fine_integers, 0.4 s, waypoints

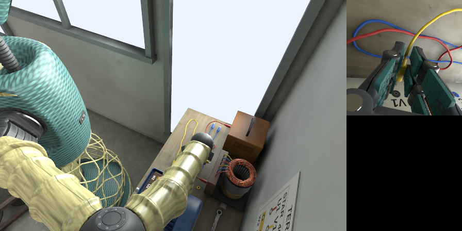R 721 -71 834, 14 27 -95, 42 85 30, 12. Camera 582 -552 1709, 0 64 -76, 100 2 2
72096,-7101,83387,6928,29566,4534,1176

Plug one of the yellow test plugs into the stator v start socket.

72285,-7279,83361,6950,29539,4511,3
